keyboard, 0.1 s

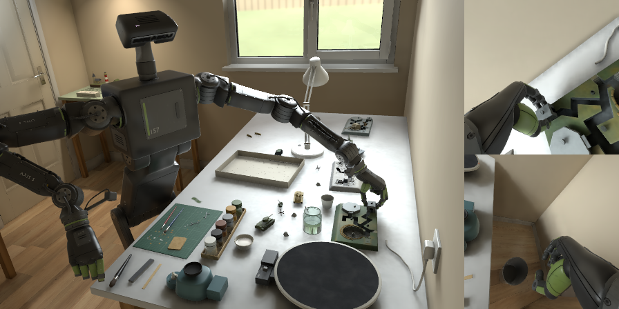R -394 663 761, -1 100 0, 51 1 -86, 12, tips 18 28 107, 17 66 108, 6 44 74, -10 40 66, -21 38 59. L 468 774 1195, -1 100 1, -95 -1 32, 23, tips 15 -26 125, 24 -63 126, 6 -64 125, -10 -43 56, -22 -42 51. Base. Camera 1567, -3 41 91, 100 7 0

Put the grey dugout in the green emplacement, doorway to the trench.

L> f1 x15
